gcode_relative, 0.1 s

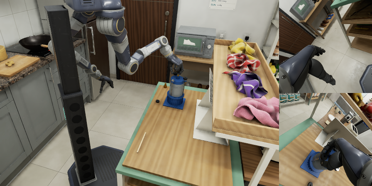R 574 -81 1031, 0 0 -100, 75 -66 0, 23, tips 14 27 124, 24 66 126, 6 65 125, -9 40 57, -22 41 52. L 191 289 797, 0 0 -100, -96 -29 0, 96, tips 15 12 123, 21 -106 124, 4 -106 125, -13 -107 122, -28 -104 102. Base. Camera -229 -1092 1655, 39 75 -53, 89 -45 2

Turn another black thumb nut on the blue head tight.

T1 G91 G1 X-0.7 Y-0.3 Z-0.6 A0.0 B0.0 C10.8 S27.3
